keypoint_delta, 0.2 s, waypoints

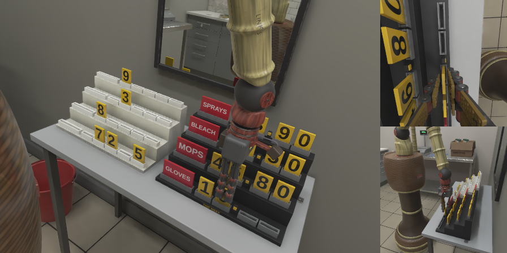R 158 459 505, 0 100 1, -51 1 -86, 16. Base. Camera 1272, 7 49 87, 99 -13 0

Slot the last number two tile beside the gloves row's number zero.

R500499500502501504497501496
